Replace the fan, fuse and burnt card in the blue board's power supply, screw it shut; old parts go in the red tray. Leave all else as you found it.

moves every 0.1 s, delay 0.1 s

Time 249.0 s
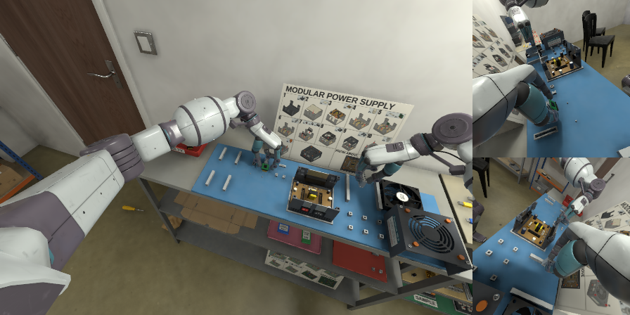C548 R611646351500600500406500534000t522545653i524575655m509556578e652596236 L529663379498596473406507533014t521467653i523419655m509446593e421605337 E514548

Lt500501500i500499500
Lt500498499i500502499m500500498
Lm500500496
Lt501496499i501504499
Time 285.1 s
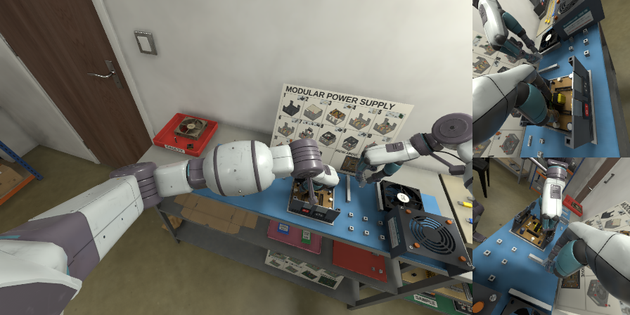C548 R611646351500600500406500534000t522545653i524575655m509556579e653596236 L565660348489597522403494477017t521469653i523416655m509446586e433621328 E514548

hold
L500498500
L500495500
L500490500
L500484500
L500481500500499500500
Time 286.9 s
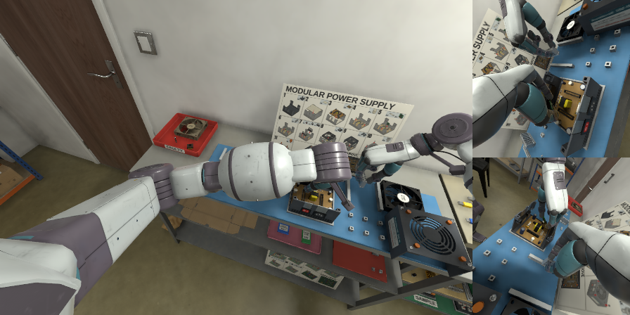C548 R611646351500600500406500534000t522545653i524575655m509556579e652596236 L565651346476595520420492440017t521468653i523416655m509446586e447623327 E514548

L501500498502488502500
L501500498503488502500
L501500498503488502500
L501500498502488502500
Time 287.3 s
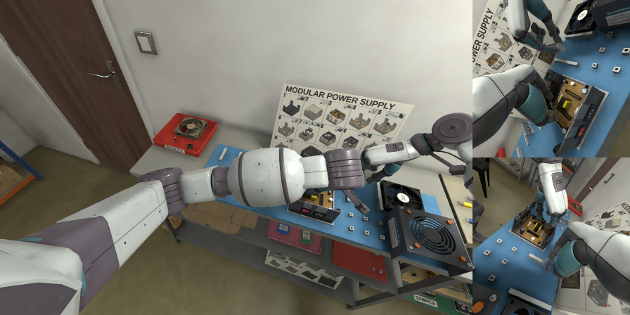C548 R611646351500600500406500534000t522545653i524575655m509556579e652596236 L565652346471594518430492429017t521468653i523416655m509446586e451625325 E514548

L501500499502488503500
L501500498502489503500e517499498
L501500498502489502500
L501500499502488502500
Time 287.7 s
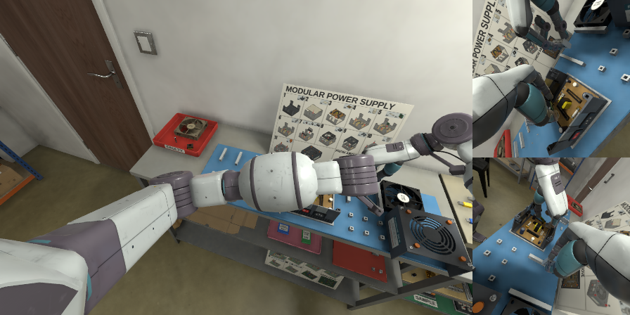C548 R611646351500600500406500534000t522545653i524575655m509556579e652596236 L565652345465592515445492417017t521468653i523416655m509446586e459626324 E514548

L500501499502488502500
L501500498502489502500
L502499498501490502500e513493504
L502500498501491501500e509467526
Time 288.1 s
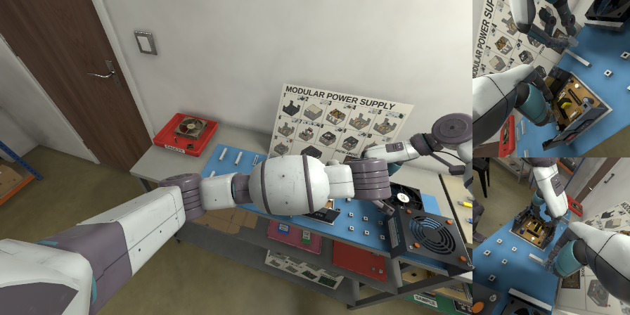C548 R611646351500600500406500534000t522545653i524575655m509556579e652596236 L565652344461591511460494409017t521468653i523416655m509446586e465626322 E514548

L502499499502492501500e506447540
L499499501502492502500e507442539
L499500500500494501500e506461524
hold
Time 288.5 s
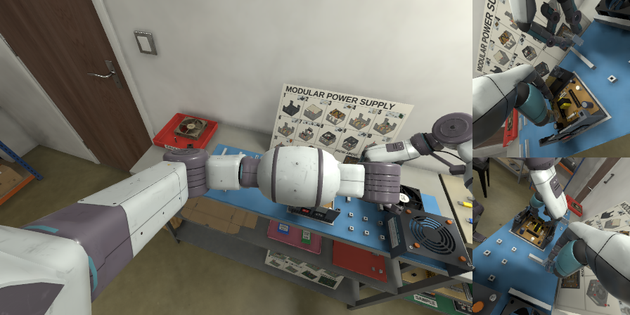C548 R611646351500600500406500534000t522545653i524575655m509556579e653596236 L566652343458590509469496405017t521468653i523416655m509446586e468610334 E514548

hold
hold
L500501500500501501500
L501504500500502502500
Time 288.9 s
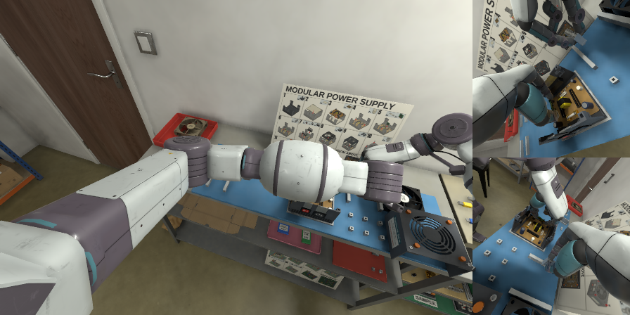C548 R611646351500600500406500534000t522545653i524575655m509556579e653596236 L566652343458590508472495404017t521468653i523416655m509446586e468606336 E514548

L502505499500503502500
L502504498501503502500
L501503498
L501503499501501501500
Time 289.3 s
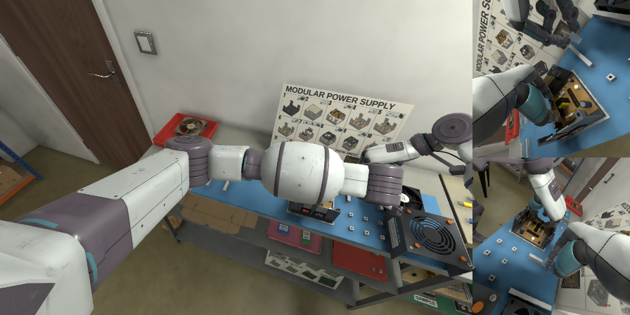C548 R611646351500600500406500534000t522545653i524575655m509556579e652596236 L566653343456589510468495405017t521468653i523416655m509446586e469605336 E514548

L501502499500501501500
L501501499500501502500
L501501499500500502500t501497499
hold
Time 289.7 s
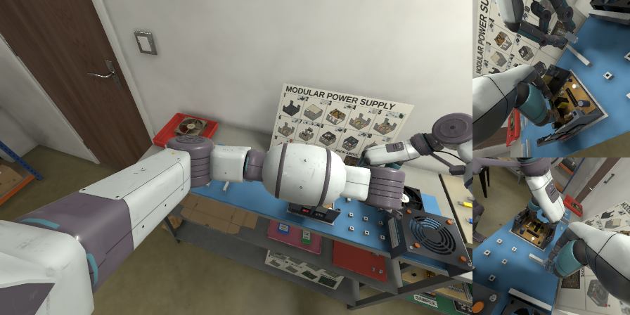C548 R611646351500600500406500534000t522545653i524575655m509556579e653596236 L566654343454588511467495406017t521468653i523416655m509446586e471605336 E514548

L501501500501500501500
L501501500501500502500
Le505495501
L501501500501500502500
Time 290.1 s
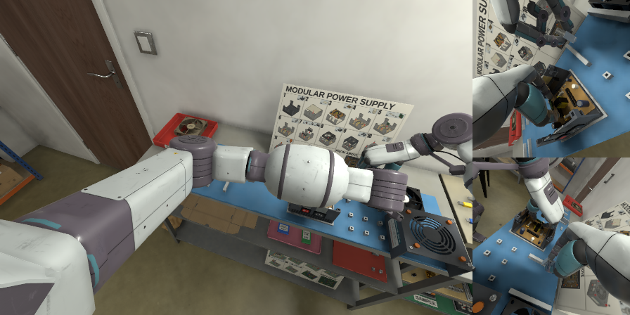C548 R611646351500600500406500534000t522545653i524575655m509556579e653596236 L567654343452587512468495405017t522468653i523416655m509446586e472604336 E514548

L502500500e505492503
L502502499500500501500e505493503
L502500499500500501500e505492503
L501500499500500502500e505493502
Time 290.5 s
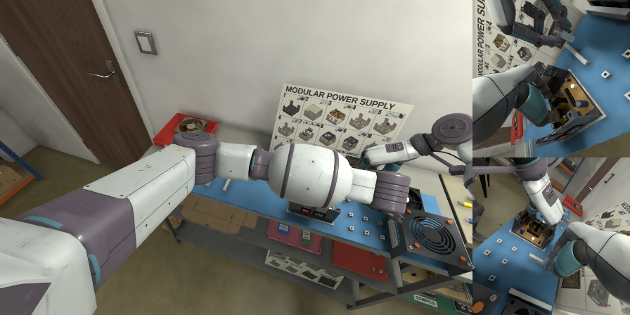C548 R611646351500600500406500534000t522545653i524575655m509556579e652596236 L567655343450586512468495405017t522468653i523416655m509446586e474602337 E514548

L501501499e505494502
L501502500501500501500e505494502
L502501500501500501500e505494502
L502500500501500502500e506493501
